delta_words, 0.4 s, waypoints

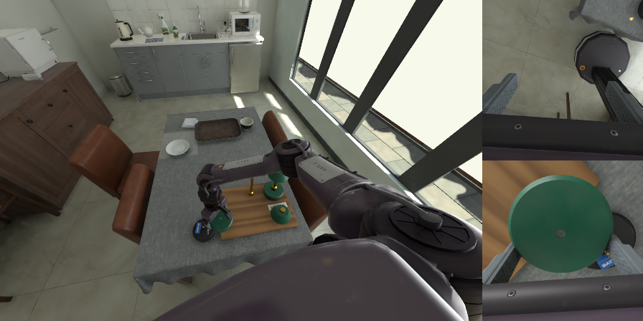R -111 731 296, 0 100 0, -55 0 -83, 105. L -476 230 -45, 0 100 0, 90 0 43, 110. Base. Head -26 49. Camera 809, 0 75 66, 100 0 0

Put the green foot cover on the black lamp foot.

R left 75 down 1 near 31 ccw 10 close 10 L left 1 tipaway 0 B500500500
